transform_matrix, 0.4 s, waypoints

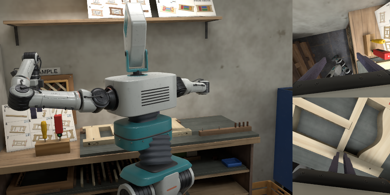R 309 -303 83, 0 0 -100, -18 -98 1, 18. L 330 419 306, 0 0 -100, 88 -47 0, 128. Base. Camera -1072 835 620, 78 -60 -19, -62 -79 -4
right matrix: 0.983 -0.182 -0.002 0.309 -0.182 -0.983 -0.005 -0.303 -0.001 0.005 -1.000 0.083; gripper: 0.018
left matrix: 0.473 0.881 0.003 0.330 0.881 -0.473 -0.002 0.419 0.000 0.003 -1.000 0.306; gripper: 0.128
base: 0.000 0.000 0.000

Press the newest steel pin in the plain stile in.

right matrix: 0.983 -0.183 -0.001 0.308 -0.183 -0.983 0.002 -0.304 -0.002 -0.002 -1.000 0.065
left matrix: 0.473 0.881 0.003 0.330 0.881 -0.473 -0.002 0.420 0.000 0.003 -1.000 0.306
